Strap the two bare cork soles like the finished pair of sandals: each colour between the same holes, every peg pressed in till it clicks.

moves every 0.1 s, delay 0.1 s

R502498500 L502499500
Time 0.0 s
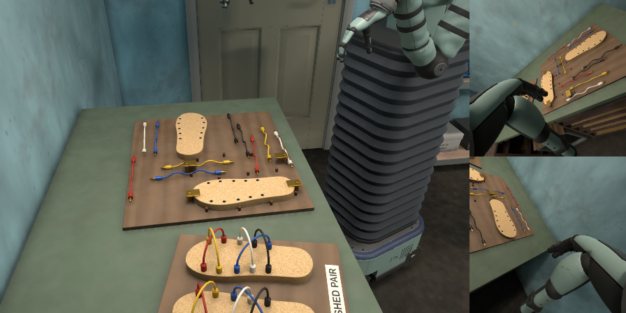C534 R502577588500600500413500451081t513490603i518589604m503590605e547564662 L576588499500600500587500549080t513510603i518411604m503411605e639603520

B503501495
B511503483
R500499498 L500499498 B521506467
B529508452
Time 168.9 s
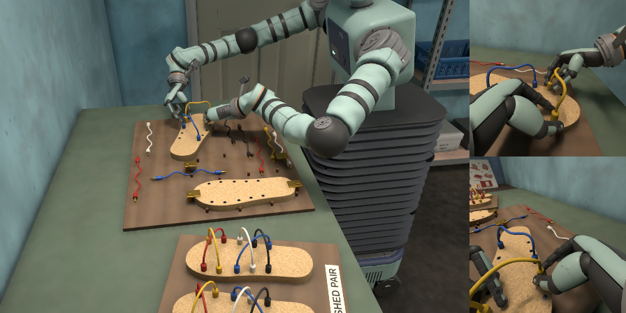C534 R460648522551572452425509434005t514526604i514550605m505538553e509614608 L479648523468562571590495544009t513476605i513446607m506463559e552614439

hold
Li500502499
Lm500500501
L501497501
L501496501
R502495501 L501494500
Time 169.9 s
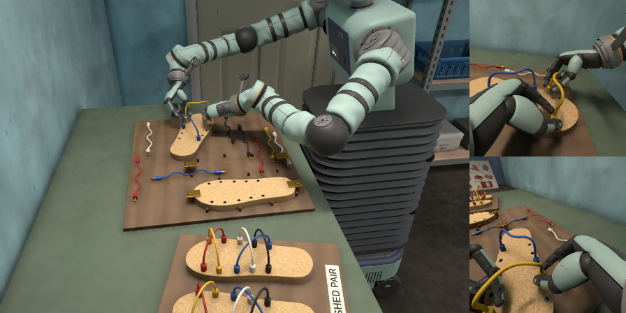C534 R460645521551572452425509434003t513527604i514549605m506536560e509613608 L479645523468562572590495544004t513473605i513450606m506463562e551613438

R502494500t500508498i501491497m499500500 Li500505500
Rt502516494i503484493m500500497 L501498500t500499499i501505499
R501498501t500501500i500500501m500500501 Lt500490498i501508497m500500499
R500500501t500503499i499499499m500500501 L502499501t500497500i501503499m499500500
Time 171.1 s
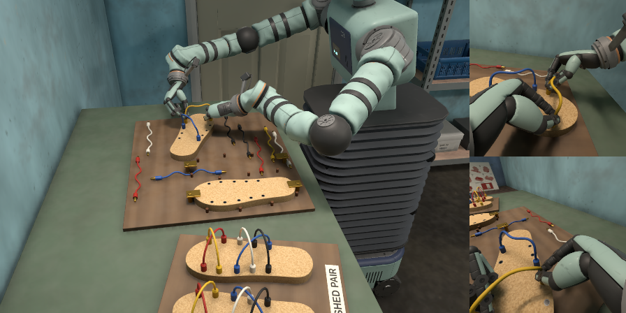C534 R460646521551571451425508434000t514532604i515540604m505537556e509613605 L480646523468562572590496544000t514467603i514458605m505463559e551613438

Rt502523489
Rt501519493i502486493m500501498 L499509500m500500497
Rt500514495i501491496m500501500 Li505526484
Rt499508497i500496498m500500501 L500508500t501477489i504524486m500500498
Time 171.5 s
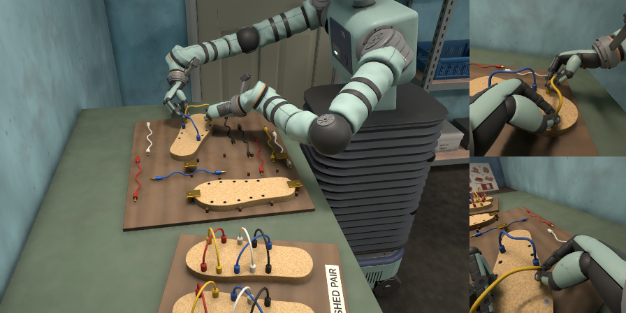C534 R460646521551571451425508434000t514532604i515540604m505537554e509613605 L480646523468562572590496544000t514467603i515459605m505463555e551613438

R499507500t499506498i499498499m500499503 L500506500t501480492i504521489m500500498
R499504500 L500504500t501482492i503519490
R500500500t499503499i499501500m500500503 L500501500t500489495i502512494m500500501
R500498500t500497500i499508501m500500504 L500499500t499501499i499497499m500500505
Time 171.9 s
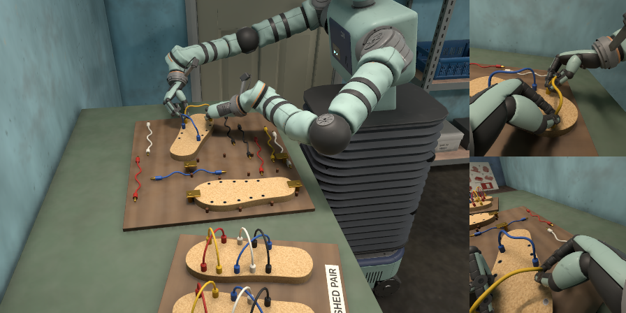C534 R459646521551571452425509434000t513531604i514542604m505536557e509613606 L480646523468562572590495544000t514467604i515459605m505463553e551613438

R500497500t500492501i499513501m500500505 L501498500t499510501i498484501m500500508
Rt499492500i499512500m500500504 Lt499511501i499484500m500501506
Rt499493500i499508500 L502497500t499510501i499486500
R503496501t499497500 Lt499505500i499495500m500500502
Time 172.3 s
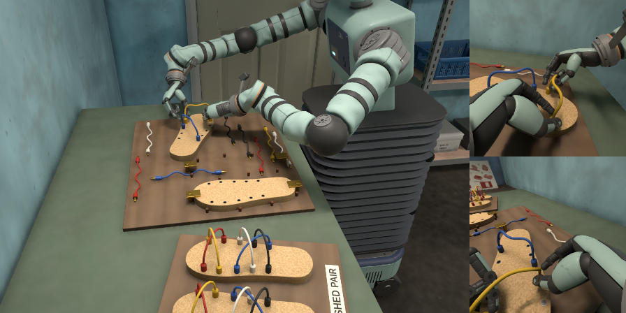C534 R459645521551572452425509434008t513524605i513553605m505536561e509613606 L479646523469562572590495544006t513474604i513447605m505463561e551613438

R501495503 L502497500t500501500i500499500
R499494504t500501500 L501496498i500501500
R498490508500501501500t500501500 L502492493499500500500
R498485512500502501500 L502487487497500499500
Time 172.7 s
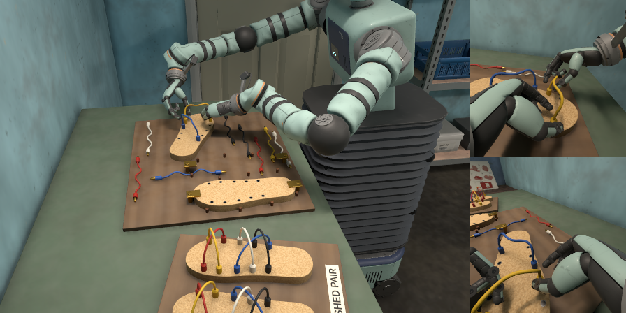C534 R458643522550572452425509434012t513522605i513556605m505537562e508612608 L480644522468562571590495544013t513478604i513442605m505464562e552611437

R503481516501504503500 L499481482493502497500
R509480519501506504500 L494477478489503495500
R512480521501507505500e501492537 L490475476486503494500
R514480520501508505500 L487475476484503494500
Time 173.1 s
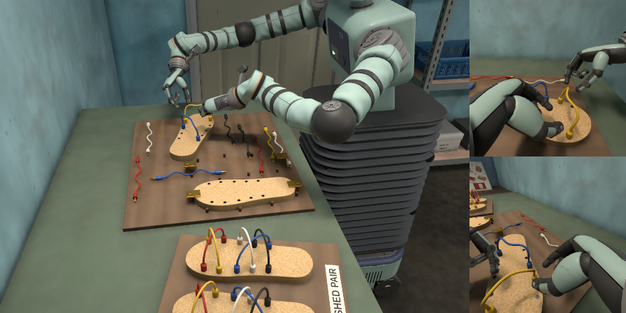C534 R459635529543575450420506440012t513522605i513556605m505537562e508609622 L478636513474573564591496542012t513478604i513443605m505464562e552595433

R515481519501508505500 L485475476483504494500
R515481519501508505500 L485476474483504494500
R515480519502508505500 L485479473483503494500
R515480519502508504500 L485485472483503494500
